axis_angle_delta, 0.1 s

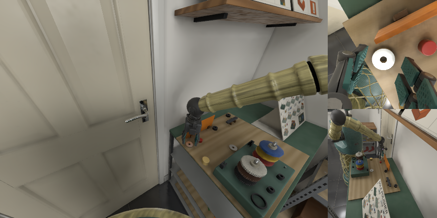R 567 150 59, 1 0 -100, 34 -94 1, 57. Camera 125 48 562, 70 45 -56, 54 -84 0

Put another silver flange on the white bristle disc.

position: 0.0 0.1 -0.5; rotation: 0.91 -0.42 -0.02 0.4
